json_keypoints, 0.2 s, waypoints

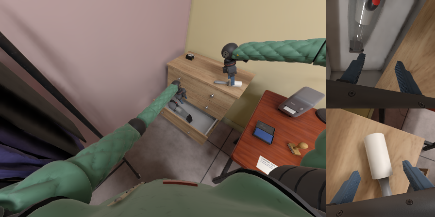R 728 -579 766, -21 -38 -90, -95 31 9, 82. L 847 -306 470, -4 -45 -89, 67 -67 31, 58. Camera 138 -16 1243, 63 -7 -77, -12 -99 0
{"right": {"points": [753.8, -532.9, 874.0, 776.3, -594.9, 761.5, 679.9, -563.1, 770.9]}, "left": {"points": [851.6, -251.9, 577.2, 873.5, -332.5, 482.6, 820.8, -280.1, 458.1]}}

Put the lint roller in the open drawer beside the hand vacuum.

{"right": {"points": [750.2, -539.5, 861.1, 773.5, -600.7, 748.4, 676.8, -569.7, 757.6]}, "left": {"points": [850.6, -251.8, 577.1, 873.2, -332.6, 482.8, 821.0, -280.2, 457.7]}}
